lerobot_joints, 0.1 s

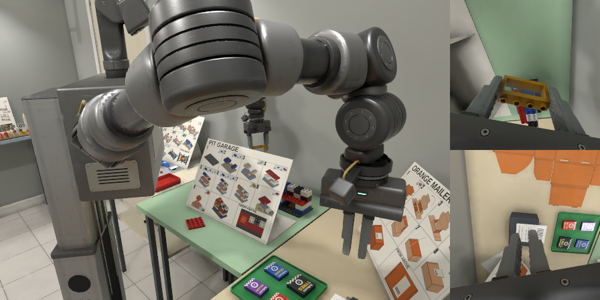R joints 134 55 -133 101 -81 22 72, 478 -471 336, -1 0 -100, -83 56 0, 12. L joints 101 57 -109 97 -73 10 55, 517 413 203, 4 -15 -99, 97 25 0, 63. Torso joints 785. Base. Camera 237 -863 652, 10 94 -33, 99 -11 -4
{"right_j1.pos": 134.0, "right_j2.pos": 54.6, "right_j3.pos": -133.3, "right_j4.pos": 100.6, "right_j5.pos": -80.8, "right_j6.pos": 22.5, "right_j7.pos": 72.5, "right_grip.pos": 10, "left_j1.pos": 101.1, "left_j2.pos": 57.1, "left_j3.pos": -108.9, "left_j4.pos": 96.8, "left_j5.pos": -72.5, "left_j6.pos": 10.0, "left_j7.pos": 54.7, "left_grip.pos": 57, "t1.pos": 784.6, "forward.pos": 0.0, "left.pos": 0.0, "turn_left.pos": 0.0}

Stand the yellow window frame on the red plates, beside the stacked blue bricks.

{"right_j1.pos": 134.1, "right_j2.pos": 54.6, "right_j3.pos": -133.3, "right_j4.pos": 100.6, "right_j5.pos": -80.8, "right_j6.pos": 22.5, "right_j7.pos": 72.5, "right_grip.pos": 10, "left_j1.pos": 100.3, "left_j2.pos": 49.6, "left_j3.pos": -109.1, "left_j4.pos": 93.7, "left_j5.pos": -72.3, "left_j6.pos": 13.1, "left_j7.pos": 39.8, "left_grip.pos": 48, "t1.pos": 784.8, "forward.pos": 0.0, "left.pos": 0.0, "turn_left.pos": 0.0}
